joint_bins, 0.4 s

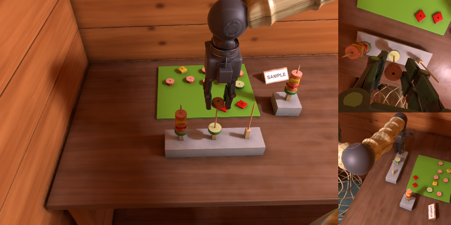R joints 122 41 60 123 107 72 -87, 604 -115 200, 1 0 -100, -36 -93 -1, 39. Torso joints 658. Base. Camera 128 192 725, 66 -23 -72, -36 -93 -4

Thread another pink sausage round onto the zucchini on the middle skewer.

133 129 131 129 134 132 128 88 128 128 128 128
